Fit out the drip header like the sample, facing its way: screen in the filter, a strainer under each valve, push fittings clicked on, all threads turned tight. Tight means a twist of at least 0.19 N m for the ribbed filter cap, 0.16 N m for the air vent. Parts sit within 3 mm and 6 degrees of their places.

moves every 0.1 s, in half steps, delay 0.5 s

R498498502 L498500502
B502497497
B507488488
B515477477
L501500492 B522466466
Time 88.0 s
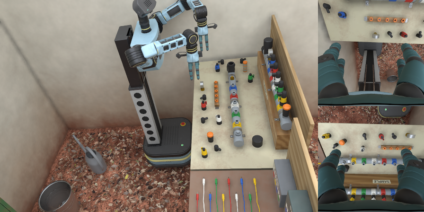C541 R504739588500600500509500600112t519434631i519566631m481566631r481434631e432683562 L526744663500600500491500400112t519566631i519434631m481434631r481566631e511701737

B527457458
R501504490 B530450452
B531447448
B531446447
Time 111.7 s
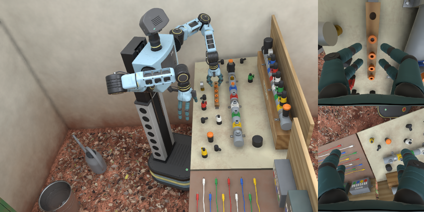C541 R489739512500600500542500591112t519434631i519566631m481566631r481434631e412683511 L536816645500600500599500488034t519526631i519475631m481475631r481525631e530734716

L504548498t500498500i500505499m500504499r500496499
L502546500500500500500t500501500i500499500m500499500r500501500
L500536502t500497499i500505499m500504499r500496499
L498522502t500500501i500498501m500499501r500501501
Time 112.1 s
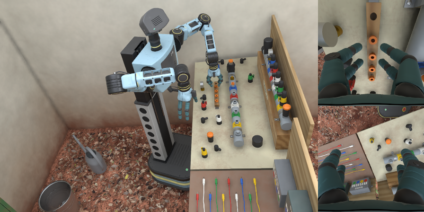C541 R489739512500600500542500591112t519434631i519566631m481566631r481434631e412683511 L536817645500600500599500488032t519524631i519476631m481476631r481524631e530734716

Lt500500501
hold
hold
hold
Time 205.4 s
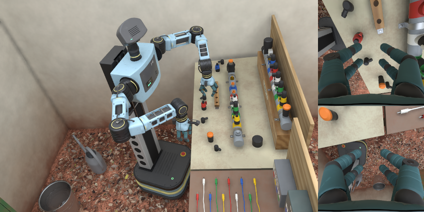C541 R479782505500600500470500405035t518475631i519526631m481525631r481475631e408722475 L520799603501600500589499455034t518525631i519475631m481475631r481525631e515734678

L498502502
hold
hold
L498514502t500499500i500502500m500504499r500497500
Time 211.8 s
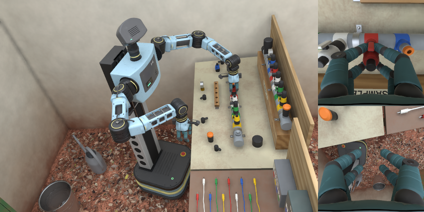C541 R479782505500600500470500405035t518475631i519526631m481525631r481475631e408722475 L562806610500600499512501599006t519511629i519489630m481492629r481508629e516739671

L498538502t499483492i500527485m500524485r500475485
L498536504500500502500
L498520504
L498510504
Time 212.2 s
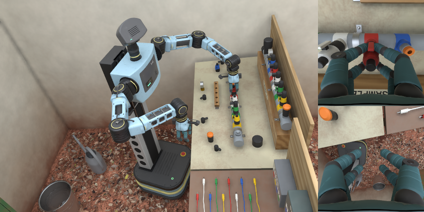C541 R478782505500600500470500405035t518475631i519526631m481525631r481475631e408722475 L562806610500600499512501599006t519511629i519489630m481492629r481508629e516739671

L498500504
L498496504
L498494504
hold
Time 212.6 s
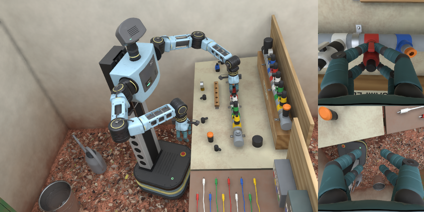C541 R478782505500600500470500405035t518475631i519526631m481525631r481475631e409722475 L562808610501600499512501599006t520511629i519489629m481493629r481508629e516740670

hold
hold
Lt499491496i500515493m500513493r500487493
L498498502t500501500i500501500m500501500r500501500
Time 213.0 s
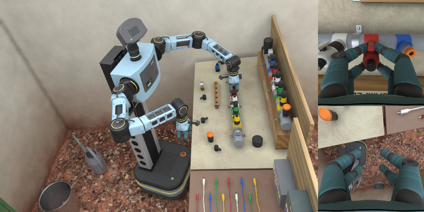C541 R479782505500600500470500405035t518475631i519526631m481525631r481475631e409722475 L562807610499600499512501599006t520511629i519489630m481493629r481508629e516740671

Lt500502500i500498500m500498500r500502500
Lt500504500i500496500m500497500r500504500
Lt499511500i500489500m500487500r500513500
L496496502t499514501i500488500m500484501r500517501
L496480502t499510501i500488500m500482501r500515501
L498458502t499503501i500496501m500492501r500506501
L498428500m500498501
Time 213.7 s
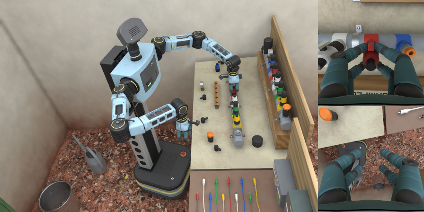C541 R479782505500600500470500405035t518475631i519526631m481525631r481475631e408722475 L562807610500600499512501599010t520513630i519487630m481491630r481510630e516740671

L497406506500498500500
L494400536500486500500i500501500
L488410571500476500500m500501500
L482436609500466500500e467468583
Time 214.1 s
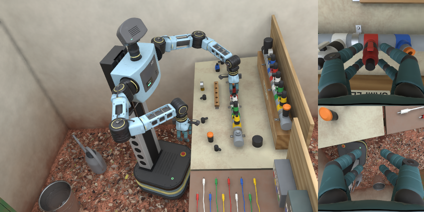C541 R479782505500600500470500405035t518475631i519526631m481525631r481475631e408722475 L562806610500600499512501599034t519526630i519475630m481477630r481524630e516739672

L480464635500464502500
L476488648502464502500
L476504652502464502500
L476514652502466502500
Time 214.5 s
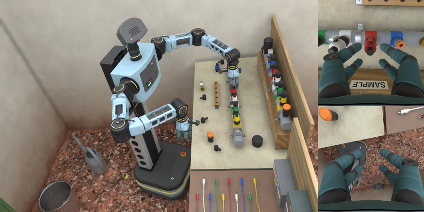C541 R479782505500600500470500405035t518475631i519526631m481525631r481475631e408722475 L562794611500600499510501599034t518525631i519474631m481474631r481525631e516735674

L476520652502466502500
L476524652502466502500
L476530652502466500500
L476534650502468500500
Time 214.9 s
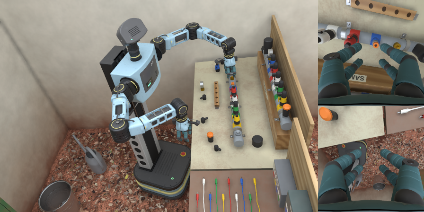C541 R479782505500600500470500405035t518475631i519526631m481525631r481475631e408722475 L559786630501600499492502600034t518525631i519475631m481475631r481525631e509731689

L476538648502468500500
L476542646502468500500
L478548645502468500500
L477556640502466500500
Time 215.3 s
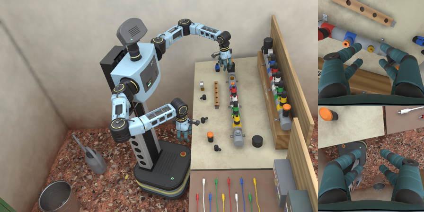C541 R479782505500600500470500405035t518475631i519526631m481525631r481475631e408722475 L556789654500600499473501596034t518525631i519475631m481475631r481525631e496729703

L478564632502466500500
L482572611502468500500
L485574583502472498500
L490556551
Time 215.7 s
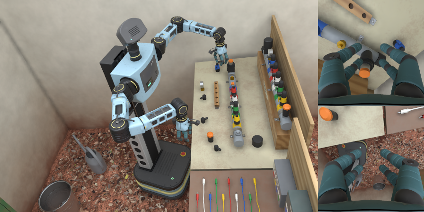C541 R479782505500600500470500405035t518475631i519526631m481525631r481475631e408722475 L552795678500600499456501590034t518525631i519475631m481475631r481525631e484727712

L493530525502490498500
hold
hold
hold
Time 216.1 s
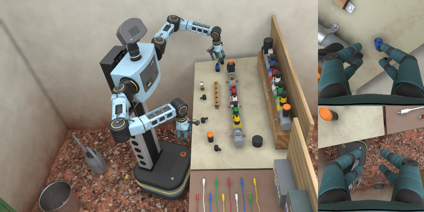C541 R479782505500600500470500405035t518475631i519526631m481525631r481475631e408722475 L549805699499600499440500580034t518525631i519475631m481475631r481525631e479725714

L498500498500500500500
hold
hold
L498512498500486500500t500498500i500504499m500504499r500497499
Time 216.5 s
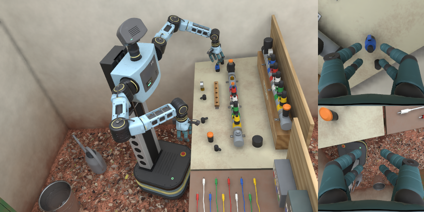C541 R479782505500600500470500405035t518475631i519526631m481525631r481475631e408722475 L548812706500600500434500575034t518525631i519475631m481475631r481525631e479725714

L500526496500474500500t500492498i500514496m500514496r500486496
L500542496500472500500t500497500i500505499m500505499r500495499
L500550496500478500500t500490497i500515495m500515495r500485495
L500552498t500499500i500502500m500502500r500499500
L498548498t500502501i500495502m500495502r500505502
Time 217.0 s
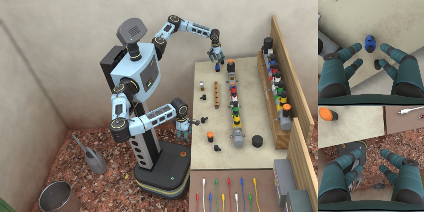C541 R479782505500600500470500405035t518475631i519526631m481525631r481475631e408722475 L548812706500600500434500575034t518525631i519475631m481475631r481525631e479726714

L498538500
L498528500
L498516500
Lr500501501
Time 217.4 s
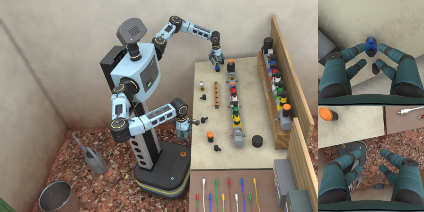C541 R479782505500600500470500405035t518475631i519526631m481525631r481475631e408722475 L549818705499600500425500566019t518519630i519484629m481484629r481516629e481727713

hold
hold
hold
hold
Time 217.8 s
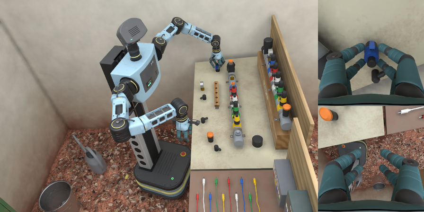C541 R479782505500600500470500405035t518475631i519526631m481525631r481475631e408722475 L549825705499600500423500564024t518521631i519480630m481480631r481520630e484729712

L496498498
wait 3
L498500500t500496500i500504500m500504500r500495500
hold
Lt500496500i500504500m500504500r500494500
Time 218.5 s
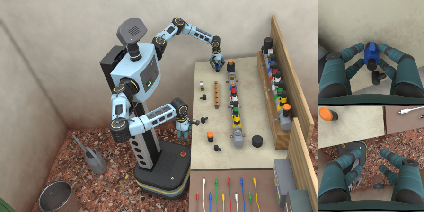C541 R479782505500600500470500405035t518475631i519526631m481525631r481475631e408722475 L549826705499600500423500564025t518521631i519479631m481479631r481521631e485730711

L498500498t500496500i500504500m500504500r500494500
Lt500496500i500504500m500504500r500494499
Lt500496500i500504500m500504500r500494499
Lt500496500i500504500m500502500r500499500
L496496500t500498499i500504498m500505498r500495498
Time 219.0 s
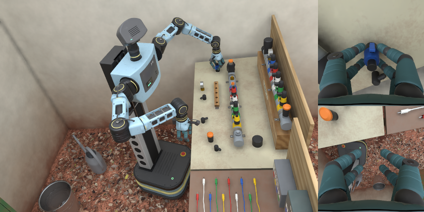C541 R479782505500600500470500405035t518475631i519526631m481525631r481475631e408722475 L549826705499600500423500564019t518518631i519482631m481482631r481517631e485730711

L495478493500504500500t500490496i500516493m500517493r500483492
L492458481500512500500t500487493i500522489m500523489r500477488
L484440446500524500500i500520490
L475432411500536500500m500520490r500480490
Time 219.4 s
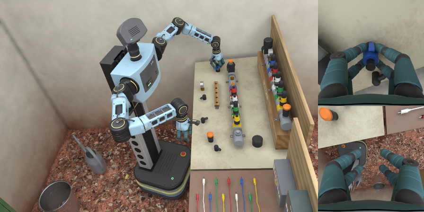C541 R479782505500600500470500405035t518475631i519526631m481525631r481475631e408722475 L549826705500600500423500564012t518514631i519486631m481485631r481513631e485730711

L474430383500544500500t500487494i500522489m500523488r500477488
L478434367500546500500t500485493i500525487m500525486r500475486
L487438358500546500500t500483492i500527484m500528484r500473484
L497440355498546500500m500527484
